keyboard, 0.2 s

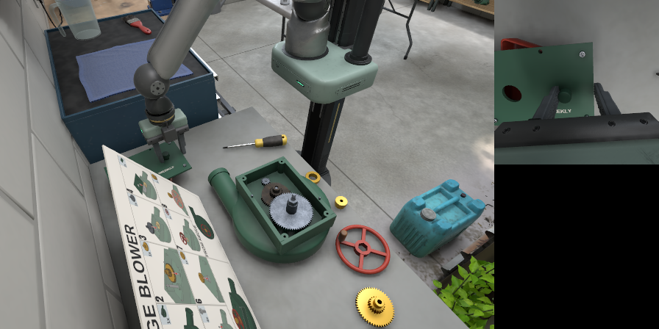R -221 562 555, -1 100 -3, 85 3 53, 54. Camera 629, -1 74 67, 100 2 0

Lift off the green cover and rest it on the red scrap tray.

> f11 x10
